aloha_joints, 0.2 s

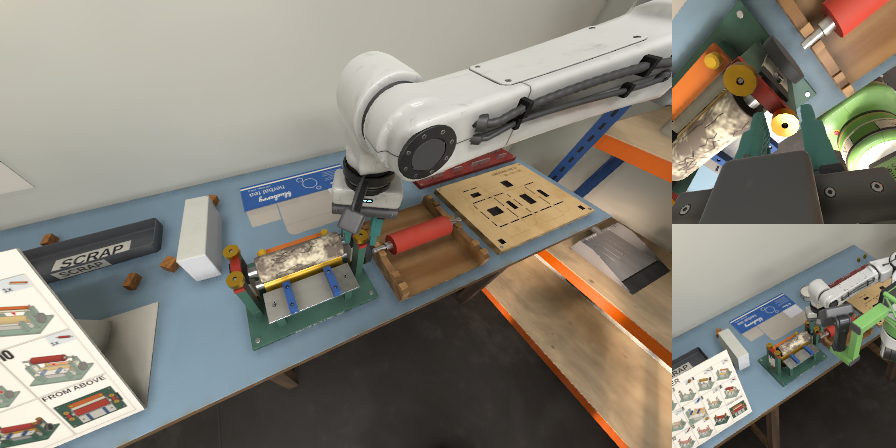R joints 57 103 -93 138 97 -79 112, 715 18 161, 0 0 -100, -53 -85 0, 34. Torso joints 363. Base. Head -25 50. Camera 512 162 480, 58 -27 -76, -43 -91 0
[0.992, 1.798, -1.618, 2.407, 1.692, -1.374, 1.960, 0.36, 0.363, 0.000, 0.000, 0.000, -0.439, 0.870]

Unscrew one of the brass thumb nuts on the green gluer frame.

[0.995, 1.829, -1.623, 2.410, 1.711, -1.347, 2.452, 0.36, 0.361, 0.000, 0.000, 0.000, -0.439, 0.870]
